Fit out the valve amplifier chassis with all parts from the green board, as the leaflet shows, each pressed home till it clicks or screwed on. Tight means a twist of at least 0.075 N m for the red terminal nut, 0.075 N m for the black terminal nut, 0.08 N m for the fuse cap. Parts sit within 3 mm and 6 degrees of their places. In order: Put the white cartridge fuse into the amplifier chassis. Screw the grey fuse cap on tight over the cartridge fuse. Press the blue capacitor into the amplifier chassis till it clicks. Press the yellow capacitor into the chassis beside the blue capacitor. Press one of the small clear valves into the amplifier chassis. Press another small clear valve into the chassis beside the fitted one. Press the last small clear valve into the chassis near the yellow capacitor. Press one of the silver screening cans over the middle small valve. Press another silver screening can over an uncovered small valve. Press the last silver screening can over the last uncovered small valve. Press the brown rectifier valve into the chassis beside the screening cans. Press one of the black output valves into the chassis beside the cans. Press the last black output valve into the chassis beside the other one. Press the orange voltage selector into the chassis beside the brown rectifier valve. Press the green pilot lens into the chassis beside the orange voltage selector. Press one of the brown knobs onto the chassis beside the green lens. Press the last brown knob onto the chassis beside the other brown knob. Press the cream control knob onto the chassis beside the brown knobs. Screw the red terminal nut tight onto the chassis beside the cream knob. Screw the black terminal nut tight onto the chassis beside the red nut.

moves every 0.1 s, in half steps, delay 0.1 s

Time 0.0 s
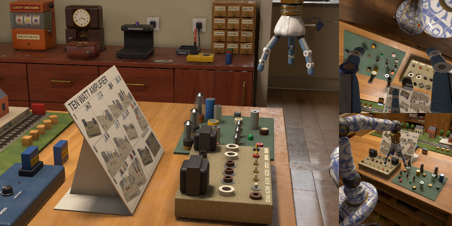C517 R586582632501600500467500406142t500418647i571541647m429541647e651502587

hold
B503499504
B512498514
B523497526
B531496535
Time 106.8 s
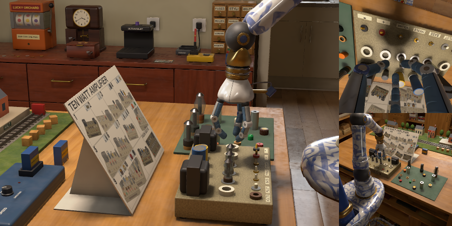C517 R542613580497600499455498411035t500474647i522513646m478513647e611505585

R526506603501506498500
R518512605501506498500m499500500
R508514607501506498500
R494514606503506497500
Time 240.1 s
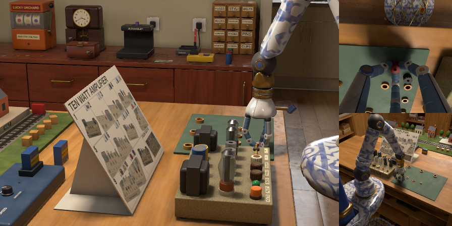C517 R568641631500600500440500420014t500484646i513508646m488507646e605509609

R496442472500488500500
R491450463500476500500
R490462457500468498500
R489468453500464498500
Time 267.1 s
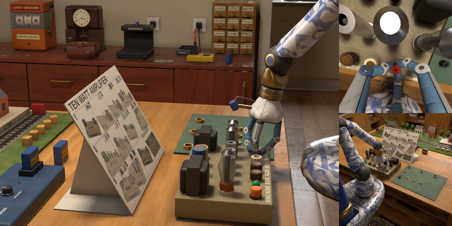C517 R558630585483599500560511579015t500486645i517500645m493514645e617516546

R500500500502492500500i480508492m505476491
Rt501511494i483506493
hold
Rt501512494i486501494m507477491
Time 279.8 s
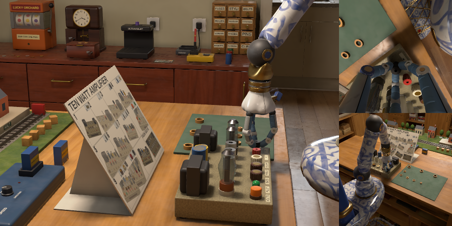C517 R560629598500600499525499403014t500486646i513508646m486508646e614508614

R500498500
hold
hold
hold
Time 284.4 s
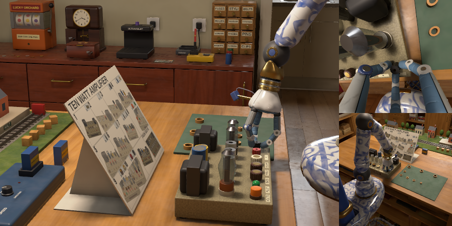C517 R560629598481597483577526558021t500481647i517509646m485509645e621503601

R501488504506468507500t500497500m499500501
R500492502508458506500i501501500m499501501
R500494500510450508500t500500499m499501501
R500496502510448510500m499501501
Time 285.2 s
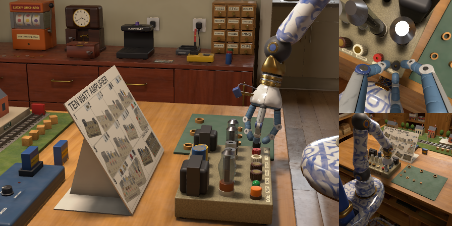C517 R561626598480596482510520598027t500478646i519511646m481511646e624503600

R500498500521396520500
R500500500521396518500
R500500500521394520500
R500500500521394520500
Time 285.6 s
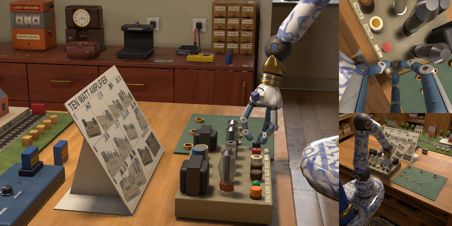C517 R561626599481597482435501576027t500478646i519511646m481511646e626504607

R500498500521396520500
R500498500521396520500
R500500500521394520500
R500500500521394520500
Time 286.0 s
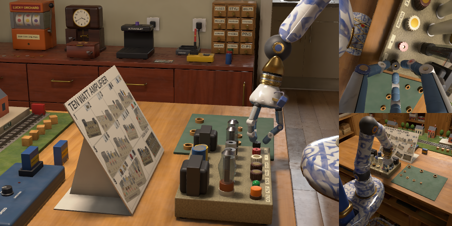C517 R561626599481596482402481505027t500478646i519511646m481511646e629507618

R500500500521396518500
R500500500521396518500
R500500500521396520500
R500500500521396520500
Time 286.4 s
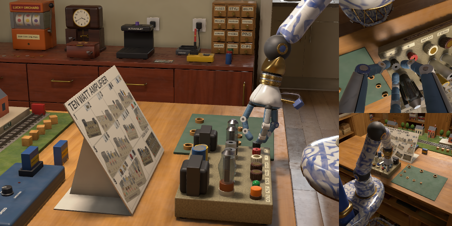C517 R561626599481597482425474439027t500478646i519511646m481511646e630511628

R502500500521396520500
R500500498521396520500
R500500500521396520500
R500500500521396520500
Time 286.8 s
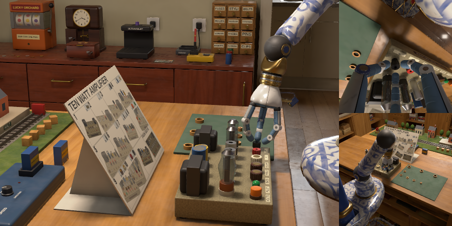C517 R561626599481597482496481402027t500478646i519511646m481511646e632519641

R500502500521396520500t500498500i502501500m498501500
R500504498521396520500
R500504498521400520500
R498508499516424515500
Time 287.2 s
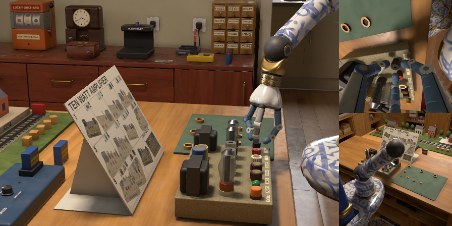C517 R561626598481597482576503435031t500476646i520511646m480512646e631533656

R497512497510452508500t500502500i498499500m502499500
R497514497506466507500t500504500i496498500m504498500
R498512499505474505500
R500506498503486503500t500504500i496498500m504498500
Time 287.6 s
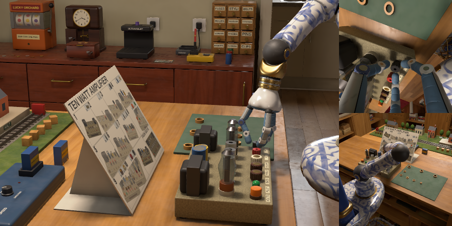C517 R560629598481596482594512468026t500479646i518510646m482511646e628537659

Rt500504500i496498500m504498500
Rt500504500i499499500m504498500
Rt500504500i501500500m504497500
R500500500500508498500t500499500m504497500
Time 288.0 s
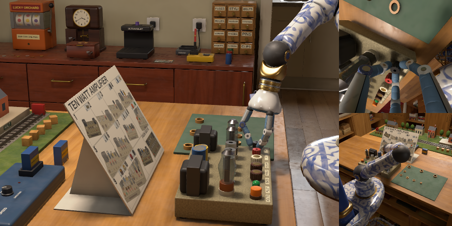C517 R560629598481596482595514471019t500483646i516509647m486509647e628538659

R500500500492544492500t500502499i495497498m503498498
R500500500484584483500t500506497i490495496m507496495e504462474
R500500502479602480500t500508497i489494496m508494495
R500500502479606480500t500508496i490495495m509493494
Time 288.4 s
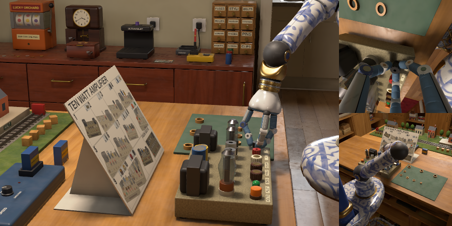C517 R560629598481597482575503434016t500484646i515508646m487509646e629530653

R500498500479606480500t500508496i490494495m510492494
R500498500479606480500t500509496m511491493
R500498500479604480500i490494494
R502498500479604480500t500508497
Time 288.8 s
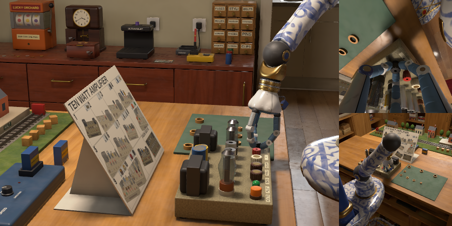C517 R560629598481597483504483402015t500485645i514508646m488509646e628519641

R502500500477606481500m510490493
R502500500477606481500
R500500500477606479500
R500500498477606479500
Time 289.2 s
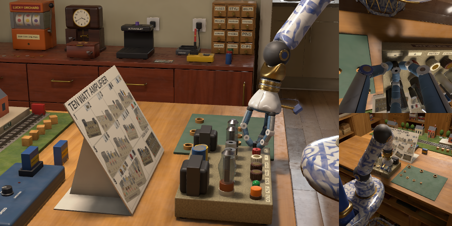C517 R560629598481597483430474433015t500485645i514509646m488509646e626511628

R500500498479604480500
R501500498479604480500
R501500498479604480500
R501500498477604481500
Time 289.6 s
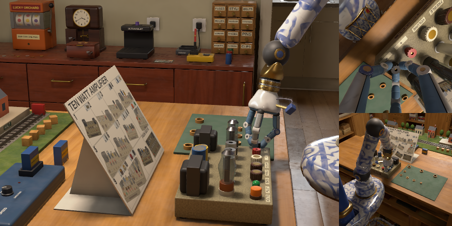C517 R560629598481597483402482508015t500484646i514509646m488508646e624507617

R501500498477604481500i490492494m509491495
R501502498479604480500
R500502498479604480500
R499500496479606480500m507491495
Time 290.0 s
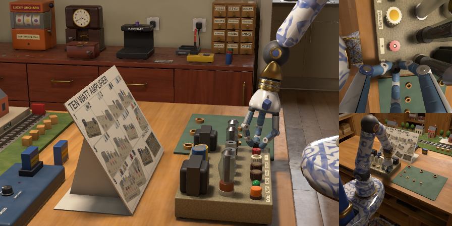C517 R560629598481597483437502577015t500484646i514508646m488508645e622505609

R499500496479604480500
R499502496479604480500t500510495i491494495m507491496
R499502496477606481500
R499500496477606481500t500508496i494495496m506493497
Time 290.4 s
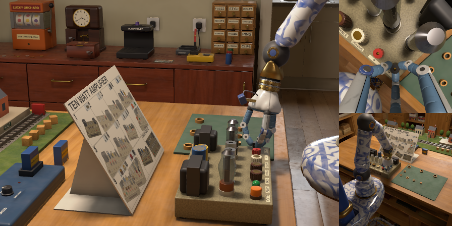C517 R560629598481597483512520597015t500483647i513507645m488507645e621504604

R499502496479604480500t500503499i498498499m502498499
R499502496481598482500t500499500i501500501m500500499e498500500
R500500498487562489500i501501501m499500500
R500498500495520495500t500498500i502501500m498499500
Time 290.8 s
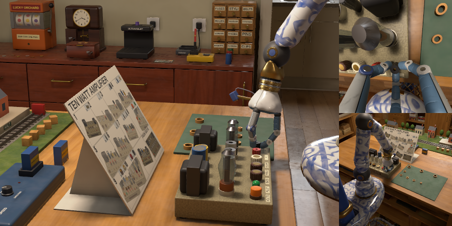C517 R560629598481597483576526559018t500482647i515508646m487510645e621504603

R500494500500498500500t500497500i502501500m498499500
R502490500502490501500t500497500i502501500m497500500
R502488501503478505500m498500499
R503490503506464507500m499500500
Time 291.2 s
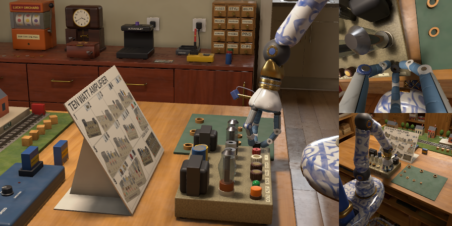C517 R561628598481597483575526560023t500479647i517509646m484509645e622503600

R502492501513436511500i502501500m499501501
R500494500518408516500m498501501
R500496500521396520500i502502501m498501501
R500498502521394520500
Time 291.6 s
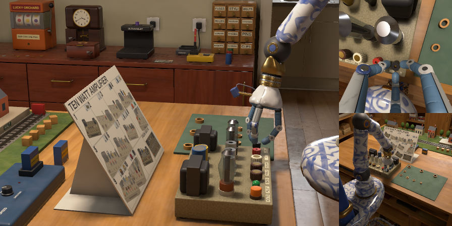C517 R561626598481597483540524589025t500479647i518510646m483510646e623503599

R502498501521392520500e505502513
R500498500519394520500
R500500500519394520500
R500500500521394520500e510506535
